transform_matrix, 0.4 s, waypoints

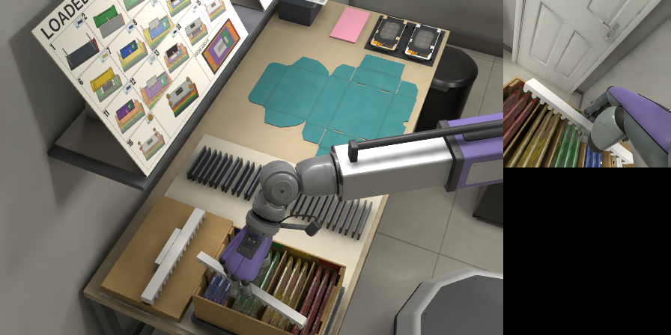R 459 602 162, 1 0 -100, -9 100 0, 12, tips 15 35 121, 24 61 122, 6 62 122, -8 28 65, -17 31 57. Base. Camera 90 1018 1205, 42 -48 -77, -76 -65 0
matrix: -0.996 -0.089 0.006 0.459 -0.089 0.996 0.001 0.602 -0.006 0.001 -1.000 0.162; gripper: 0.012; thumb: 0.015 0.035 0.121; index: 0.024 0.061 0.122; middle: 0.006 0.062 0.122; ring: -0.008 0.028 0.065; little: -0.017 0.031 0.057
base: 0.000 0.000 0.000

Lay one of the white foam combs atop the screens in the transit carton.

matrix: -0.956 -0.292 0.002 0.433 -0.292 0.956 0.007 0.604 -0.004 0.006 -1.000 0.159; gripper: 0.000; thumb: 0.017 0.054 0.113; index: 0.022 0.051 0.119; middle: 0.005 0.053 0.118; ring: -0.008 0.028 0.063; little: -0.016 0.031 0.057
